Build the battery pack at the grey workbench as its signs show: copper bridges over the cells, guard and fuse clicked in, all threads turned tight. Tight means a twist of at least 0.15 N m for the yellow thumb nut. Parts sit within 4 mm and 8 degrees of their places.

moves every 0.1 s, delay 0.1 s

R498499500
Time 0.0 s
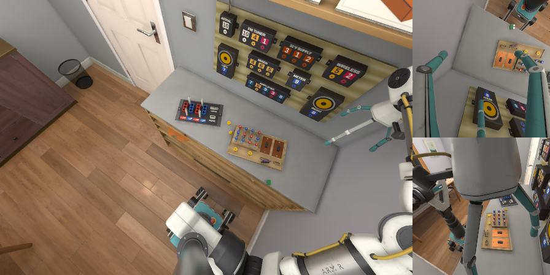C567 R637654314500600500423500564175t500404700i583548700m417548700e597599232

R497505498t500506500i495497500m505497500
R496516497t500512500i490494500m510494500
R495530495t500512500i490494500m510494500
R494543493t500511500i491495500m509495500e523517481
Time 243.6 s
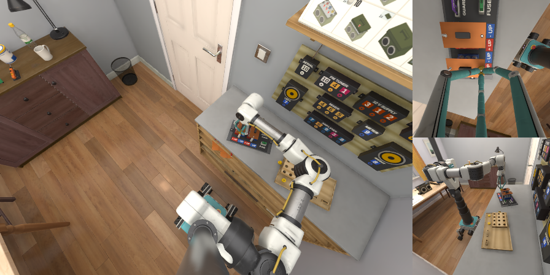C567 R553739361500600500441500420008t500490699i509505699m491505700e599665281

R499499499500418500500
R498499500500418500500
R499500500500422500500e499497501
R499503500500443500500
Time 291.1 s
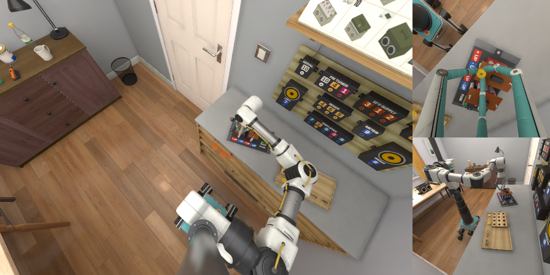C567 R552744361500600500549500587017t500485698i514502698m490511698e596680281

R499499500
R499499500500504500500t501516494i471504490m510472491
Rt501516494i470505490
hold
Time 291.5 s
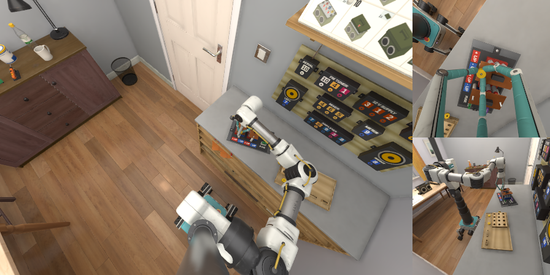C567 R553744361500600500555500583016t500486697i514502698m490511698e596680281

hold
Rt501512496i480498493m512484493
Rt500504499i492501498m503493498
Rt500499500i500501500m499500500
Rt500499500i500502500m497499500
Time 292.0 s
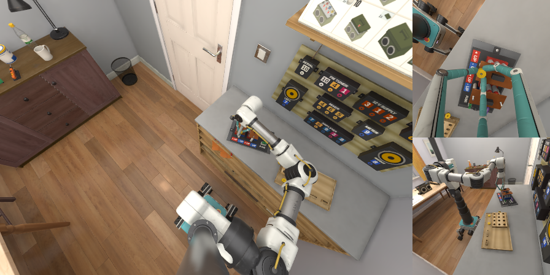C567 R553744361500600500556500583018t500485698i515501698m491513698e596680281

Rt500499500i501503500m497499500
Rt500498500i501503500m497500500
Rt500497500i502503500m497501500
hold
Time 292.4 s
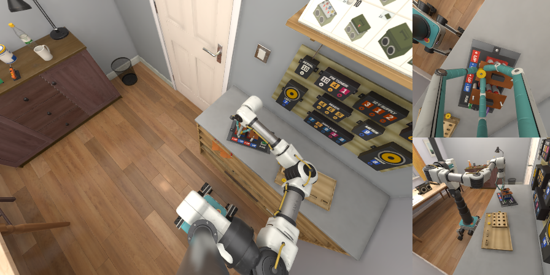C567 R553744361500600500556500583024t500481698i517504698m486513698e596680281

R499497500t500499500i502503500m497500500
R499488499t500498501i502504501m496499501
R500476498500498499500t500499502i499505502m497497502
R510467492496490497500t500500501i496502500m501496500e504476503
R521466484491480493500t500508497i487494496m511492496e506458504
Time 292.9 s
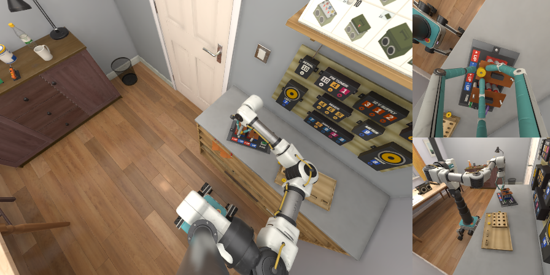C567 R553740361500600500555500583029t500479699i519510699m482511699e597677281

R535474476487472491500t500500501i500501500m500499500e511447500
R545485469484468491500t500497501i504503502m496502502e514445495
R551494465482467492500e514452492
R554499463480466493500t500499500e512457490
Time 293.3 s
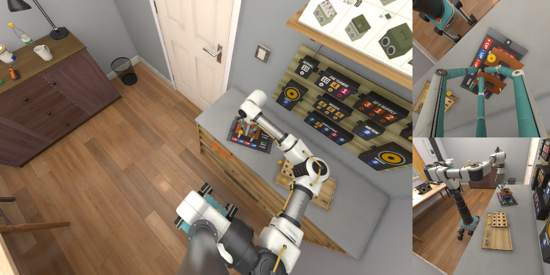C567 R565733353511599488530508595026t500480699i517510699m483510699e601661280

R554502462478466494500i501500500e507461493
R554503462477466495500e505464493
R554504462476467496500e502468495
R555504463475468498500e501470496
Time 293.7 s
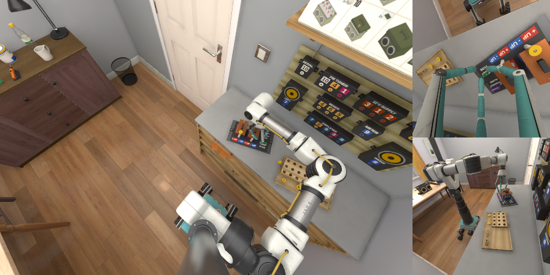C567 R583733340525593473495529595028t500479699i518510700m482510700e604649277

R555505463474469499500e499477497
R554508463473470500500e502490496
R549518466472471501500
R542530470473474502500
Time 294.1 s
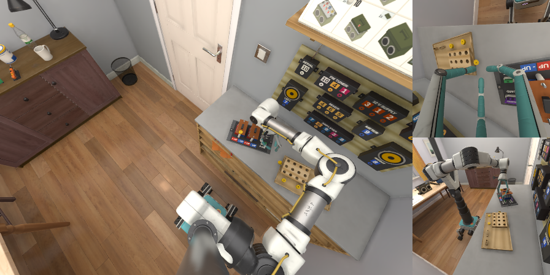C567 R601735327537583459465554577028t500479699i518510700m482510700e604644276

R528544480480481502500
R514551489488489501500e494536509
R504549495e492534510
R500541498e492526508
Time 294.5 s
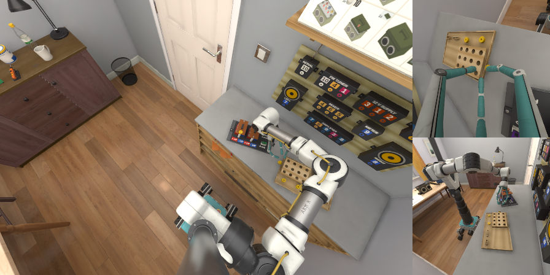C567 R611748321544574450451567556028t500479699i518510700m482510700e603654278

R499526500e495519505
R499513500
hold
hold
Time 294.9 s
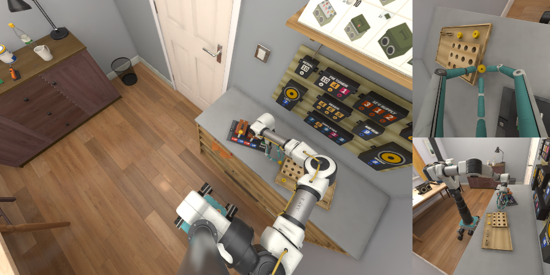C567 R611757320545574450450568554028t500479699i518510700m482510700e602659279

hold
R503506495
R507513490
R509517487
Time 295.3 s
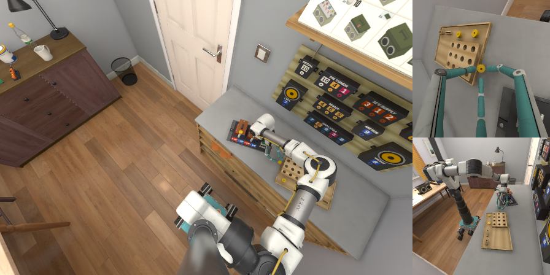C567 R612758320545574450450568555028t500479699i518510700m482510700e602659279

R509516488
R506510492
R503505496
hold
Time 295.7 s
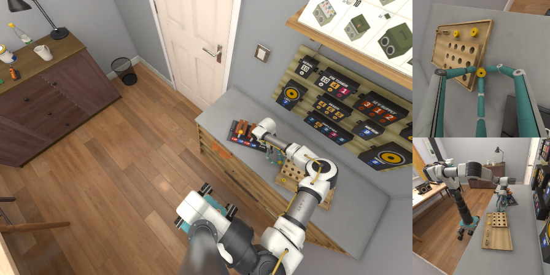C567 R615763317545574450450568555027t500479699i518509699m483509699e605662277

Rt500503500i498500500m502500500
Rt500505500i496499500m504499500
Rt500505500
Rt500505500i496499501m504499501
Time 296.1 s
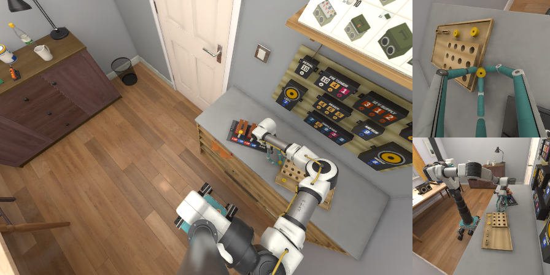C567 R615763316545574450450568555021t500483700i516508699m485507699e605662277

Rt500503499i496499499m504499499
Rt500507497i491496497m509496497
Rt500511495i486494494m514493494
Ri487494495m513494495
Rt500510497
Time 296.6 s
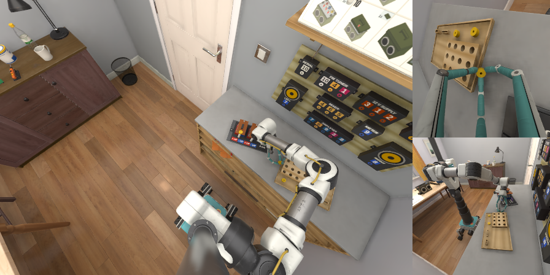C567 R615763316545574450450568555018t500484698i514507698m487507699e605662277

hold
hold
R498493500
R498486500
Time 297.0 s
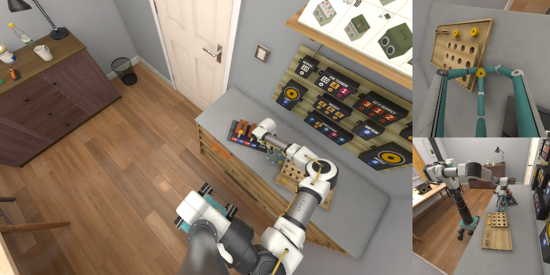C567 R615763316545574450450568555018t500484699i514507698m487507699e605662277

R499475500
R499465500i488492495m512492495e504477496
R499452499e505469494
R497441501499497502500e506463491
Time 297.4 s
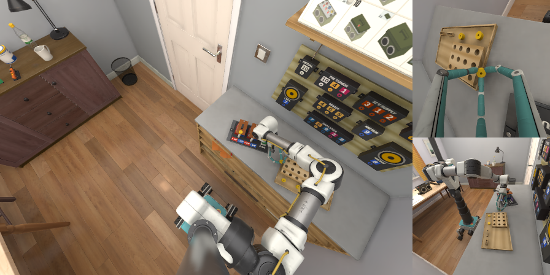C567 R615754316545574450450567555018t500484699i514507699m487507699e606655275

R487441513495484513500e503466493
R475448527491470525500e498474498
R464463541488458533500e490486507
R457476550488451536500e484497515
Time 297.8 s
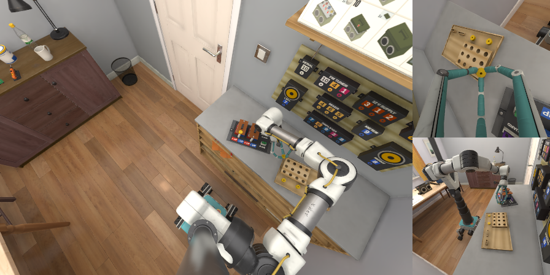C567 R610739322542578454431561540018t500484699i514507699m487507699e607647274

R453486554489447536500e480503519
R451491556490445535500
R451492556492443532500
R451493556494441530500
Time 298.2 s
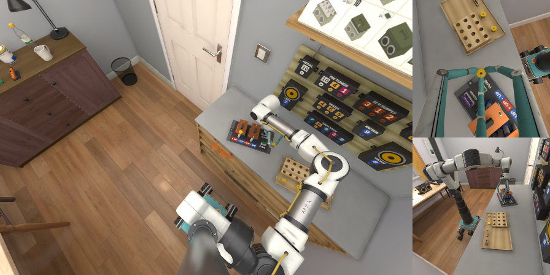C567 R594734341531589467405525479018t500484699i514507699m487507699e599647280

R452493556497440528500e475510520
R452493556498439527500e473510519
R452494556500438524500e471509519
R451495556502438522500e469512519
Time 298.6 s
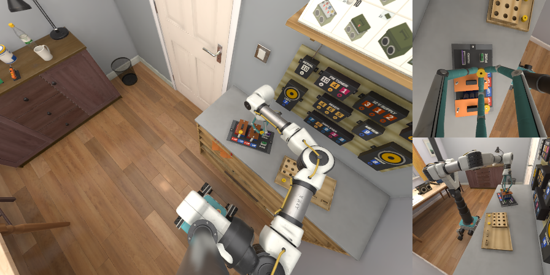C567 R580733358521595479429500430018t500484699i514507699m487507699e593650285

R453498554504438519500t500509497m511491495e468512519
R455503551505440517500
R464510541506448513500
R474516530506458510500i489492496m512493495
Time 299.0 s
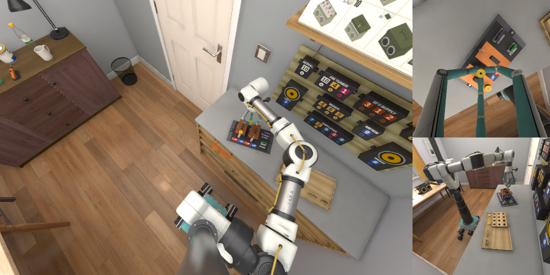C567 R566734376509599492488493401018t500484699i514507698m486506699e583653291

R485514517505473506500
hold
hold
R498500500501498500500
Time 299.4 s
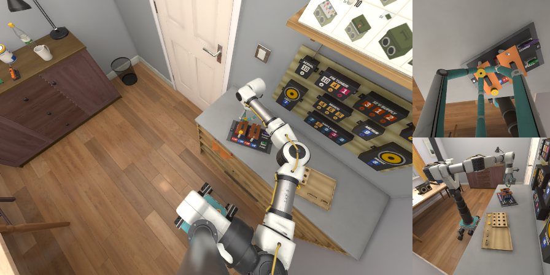C567 R561738382504600499518498402018t500484699i514507699m487507698e580658293

hold
hold
hold
Rm511492496
hold
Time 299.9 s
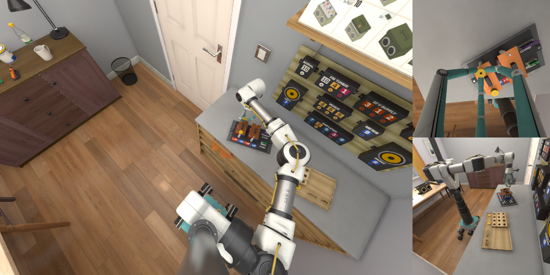C567 R561738382504600499519498402018t500484699i514507699m487507698e580658293

R499499498
hold
hold
hold
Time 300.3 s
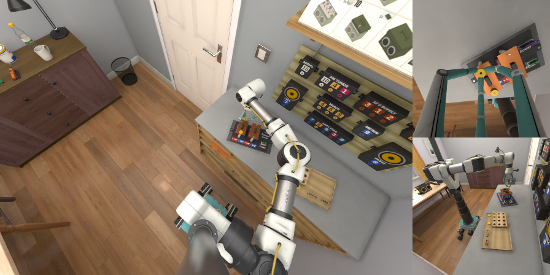C567 R561738382504600499519498402018t500484699i514507699m487507699e580658293

hold
R500501499502500500500
R500503499503500501500
R500504498503500501500
R499505498
